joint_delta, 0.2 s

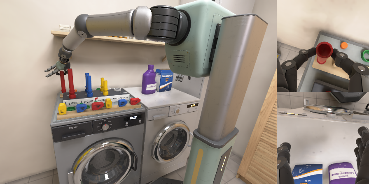R joints -24 110 19 143 -71 6 61, 325 -351 211, 0 0 -100, 0 100 0, 126, tips 0 -75 145, 23 74 147, 0 74 147, -23 74 147. L joints 93 35 -128 41 -23 9 -149, 863 478 201, 71 7 -71, 9 -100 -1, 24, tips 0 23 145, 23 -99 133, 0 -19 147, -23 -100 131. Torso joints 839. Base. Camera -304 613 409, 75 -58 -30, -59 -80 6

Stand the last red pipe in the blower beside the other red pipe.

R499501500500500500500500 L499499500499500501500483t500485494i500500499m500525487r500501500 B500500500
